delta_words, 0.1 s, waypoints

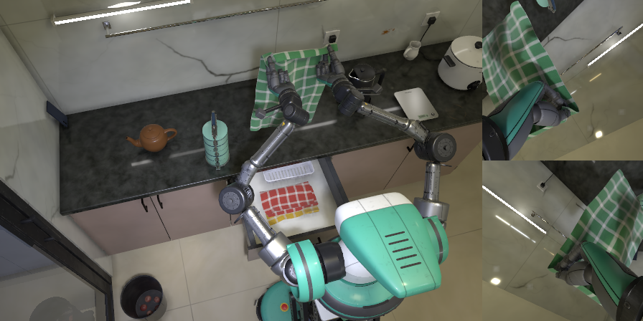R 282 886 961, -22 -50 84, -13 87 48, 0, tips 15 41 125, 26 47 125, 6 51 126, -10 43 56, -22 42 51. L 88 885 911, -21 -50 84, 12 -86 -49, 0, tips 18 -41 125, 21 -53 126, 6 -47 125, -10 -43 56, -22 -42 51. Base. Camera 2518, -1 85 52, 100 1 0

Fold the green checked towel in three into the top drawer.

R left 1 near 1 tipaway 0t503531484i493488495m499487491r499499500l501499500 L near 1 tipnear 1t501471486i499516493m498514491r500500500l501501501 B500500500
